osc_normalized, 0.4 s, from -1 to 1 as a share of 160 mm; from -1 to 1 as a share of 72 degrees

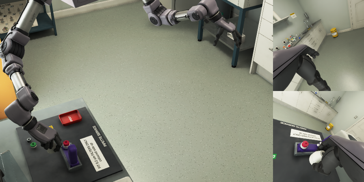R 427 -534 878, 0 0 -100, 79 61 0, 32, tips 16 24 124, 23 72 125, 5 70 125, -12 43 56, -28 40 50. L 576 429 1061, 13 -4 -99, -86 -50 -9, 96, tips 15 12 123, 26 -105 124, 5 -106 125, -16 -106 122, -40 -102 103. Base. Camera 1515 -968 1990, -61 52 -60, 66 75 -2

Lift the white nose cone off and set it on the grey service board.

[0.005, -0.084, -0.262, 0.001, 0.001, -0.151, 0.64, 0.000, 0.000, 0.000, 0.000, 0.000, 0.000, 0.000, 0.000, 0.000, 0.000, 0.000, 0.000, 0.000, 0.000, 0.000, 0.000, 0.000, 0.000, 0.000, 0.000, 0.000, -1.00, 0.000, 0.000, 0.000, 0.000, 0.000, 0.000, 0.000, 0.000, 0.000, 0.000, 0.000, 0.000, 0.000, 0.000, 0.000, 0.000, 0.000, 0.000]
